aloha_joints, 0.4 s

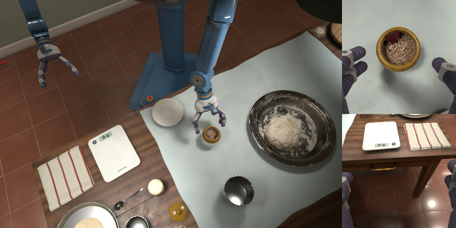R joints 138 56 112 76 -23 -75, 580 -288 187, 65 56 -51, 67 -74 5, 126, tips 0 -75 146, 12 74 147, -12 74 147. L joints 126 20 107 57 24 47, 586 387 102, 41 30 -86, 59 -81 0, 92, tips 0 56 145, 12 -53 147, -12 -53 147. Torso joints 742. Camera 984 389 997, -41 -17 -90, -29 95 -5
[2.207, 0.356, 1.863, 0.987, 0.422, 0.814, 0.73, 0.000, 0.056, 0.145, 0.012, -0.053, 0.147, -0.012, -0.053, 0.147, 2.405, 0.981, 1.947, 1.333, -0.401, -1.313, 1.00, 0.000, -0.075, 0.146, 0.012, 0.074, 0.147, -0.012, 0.074, 0.147, 0.742]

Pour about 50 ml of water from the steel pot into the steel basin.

[2.071, 0.344, 1.735, 0.915, 0.383, 0.892, 0.65, 0.000, 0.051, 0.146, 0.012, -0.050, 0.146, -0.012, -0.050, 0.146, 2.404, 0.980, 1.947, 1.336, -0.402, -1.316, 1.00, 0.000, -0.075, 0.146, 0.012, 0.074, 0.147, -0.012, 0.074, 0.147, 0.742]
